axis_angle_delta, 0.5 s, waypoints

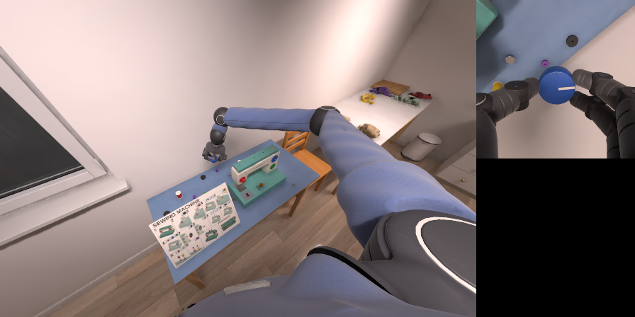R 860 -133 1027, 36 9 -93, 44 86 25, 37, tips 0 -30 176, 15 29 178, -15 29 178. Base. Head -20 45. Camera 135 -34 1745, 66 -24 -71, -34 -94 0

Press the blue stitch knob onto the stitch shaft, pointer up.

position: -4.9 -14.2 6.0; rotation: 0.53 -0.71 -0.46 30.3; gripper: 2.2; thumb: 0.0 2.3 -0.8; index: 0.0 -1.9 -0.5; middle: 0.0 -1.8 -0.6
base: 0.0 0.0 0.0
